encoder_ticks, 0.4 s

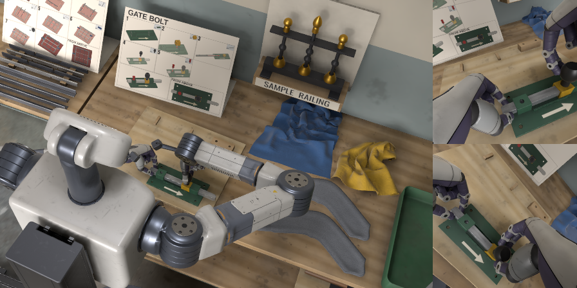R joints 76 37 -97 122 53 -78 78, 418 -76 85, -30 -6 -95, 93 20 -31, 25, tips 15 27 124, 24 67 125, 6 67 125, -10 43 56, -22 42 50. L joints 16 40 -52 126 15 -59 73, 419 51 35, -2 -47 -88, -100 4 0, 2, tips 15 -35 123, 16 -59 124, 7 -45 62, -10 -43 56, -22 -41 51. Torso joints 720. Base. Camera -415 -456 1565, 55 19 -82, 41 -91 6
2914,2468,939,3432,2657,1159,2933,25,15,27,124,24,67,125,6,67,125,-10,43,56,-22,42,50,2227,2508,1455,3477,2219,1374,2876,2,15,-35,123,16,-59,124,7,-45,62,-10,-43,56,-22,-41,51,720,0,0,2048

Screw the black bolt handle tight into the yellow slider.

2859,2389,997,3396,2693,898,3570,10,17,47,117,22,56,122,6,57,121,-10,44,55,-21,42,50,2226,2508,1454,3474,2219,1377,2874,0,18,-70,104,22,-28,106,7,-45,63,-10,-43,56,-21,-41,51,721,0,0,2048
